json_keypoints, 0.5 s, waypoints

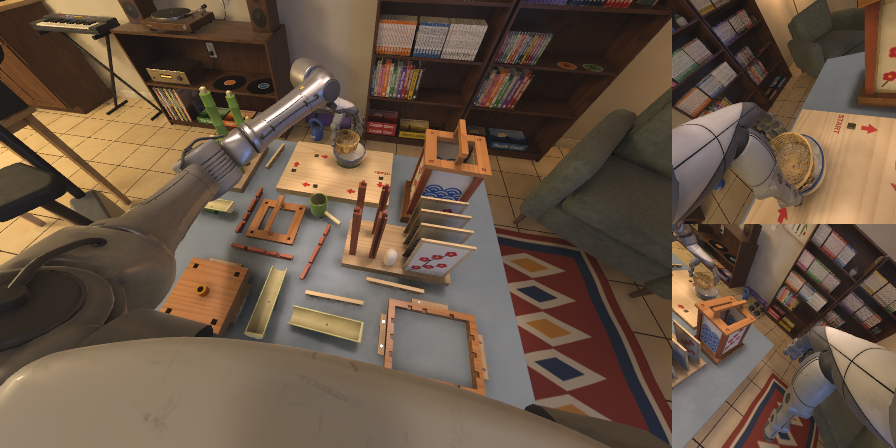R 472 -440 415, 0 0 -100, 99 17 0, 104, tips 9 -10 133, 25 112 135, 6 113 135, -11 113 131. L 799 118 135, -5 -7 -100, -77 64 -1, 88, tips 10 1 134, 25 -102 136, 6 -104 135, -11 -100 131. Base. Head 12 55. Camera 126 13 599, 56 12 -82, 21 -98 0
{"right": {"points": [472.6, -440.5, 535.3, 411.5, -450.8, 415.3, 533.3, -429.5, 415.2], "thumb": [8.7, -10.1, 133.0], "index": [24.9, 112.3, 134.9], "middle": [6.5, 112.7, 135.3], "ring": [-11.4, 113.2, 131.3]}, "left": {"points": [804.8, 126.9, 254.9, 757.1, 152.6, 135.0, 840.3, 83.8, 135.8], "thumb": [10.2, 1.0, 133.8], "index": [25.0, -102.3, 135.8], "middle": [6.4, -103.9, 135.4], "ring": [-11.0, -99.7, 131.0]}, "base": [0.0, 0.0, 0.000], "head": [0.208, 0.960]}

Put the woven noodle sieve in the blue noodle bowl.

{"right": {"points": [472.2, -439.8, 535.7, 411.1, -450.1, 415.8, 532.9, -428.7, 415.6], "thumb": [8.8, -9.9, 133.1], "index": [24.9, 112.2, 134.9], "middle": [6.5, 112.7, 135.4], "ring": [-11.4, 113.0, 131.4]}, "left": {"points": [818.3, 114.3, 229.1, 777.8, 135.3, 108.7, 849.6, 76.1, 110.2], "thumb": [8.2, -10.0, 134.8], "index": [24.9, -96.1, 136.5], "middle": [7.4, -100.9, 135.4], "ring": [-11.4, -97.6, 131.2]}, "head": [0.210, 0.960]}
